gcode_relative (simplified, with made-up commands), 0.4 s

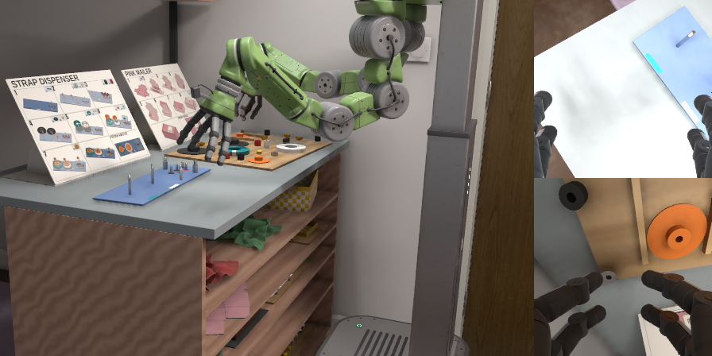R 691 -352 84, 33 -8 -94, 26 97 1, 35, tips 18 -26 147, 18 25 147, -18 25 147, -18 -25 147. L 425 541 133, 30 30 -91, 82 -57 8, 126, tips 18 74 147, 18 -74 147, -18 -74 147, -18 74 147. Base. Camera -277 1907 449, 35 -91 -24, -93 -37 3

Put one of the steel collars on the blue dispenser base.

T1 G91 G1 X35.7 Y-29.2 Z-21.3 A-0.3 B0.0 C-4.3 S35.1
